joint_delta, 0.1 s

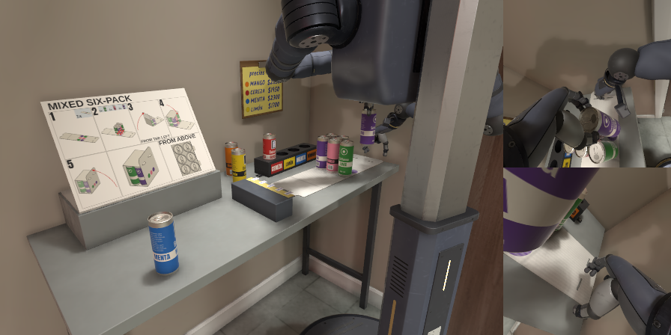R joints -14 33 6 105 35 -54 -16, 435 -381 857, 4 -13 -99, 96 28 0, 68, tips 15 5 124, 23 88 125, 6 88 125, -10 40 66, -21 39 59. L joints 70 -14 -90 92 38 -79 65, 371 -257 1053, -1 1 -100, -74 67 1, 46, tips 15 -15 124, 24 -77 126, 5 -76 126, -10 -43 56, -22 -42 51. Torso joints 831. Base. Camera -522 621 1254, 86 -38 -33, -41 -91 -3

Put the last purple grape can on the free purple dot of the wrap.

R499500500501500500500501t500500500i500500500m500500500r500500500l500500500 L437503474450425520527485t501475495i499513498m501512497r500500500l501501501 B500500500
